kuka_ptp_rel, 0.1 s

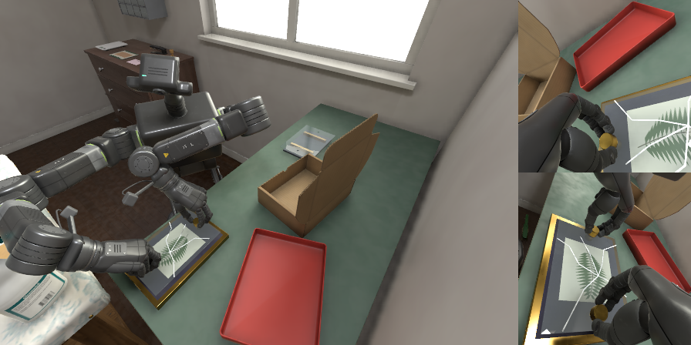R joints 119 46 -87 78 127 -83 -57, 572 -199 34, 0 0 -100, -3 100 0, 17, tips 15 32 124, 24 64 126, 6 63 125, -10 43 56, -22 42 51. L joints 137 -4 -99 88 97 -109 137, 487 -47 33, 0 0 -100, -62 -79 0, 17, tips 15 -32 124, 24 -62 125, 6 -65 126, -10 -42 56, -22 -42 51. Torso joints 108. Base. Camera 936 -30 605, -68 28 -68, 39 92 -1

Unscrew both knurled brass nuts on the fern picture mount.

R: GRIP(2.1)
R: SET_thumb({thumb_x -0.4, thumb_y -2.0, thumb_z 1.0})
R: SET_middle({middle_x 0.0, middle_y 0.9, middle_z 0.8})
L: PTP_REL {A1 -0.03, A2 -0.02, A3 0.05, A4 -0.01, A5 -0.02, A6 -0.05, A7 0.03}
L: GRIP(1.7)
L: SET_thumb({thumb_x 0.0, thumb_y -1.2, thumb_z -0.8})
L: SET_middle({middle_x 0.3, middle_y 1.5, middle_z -0.6})
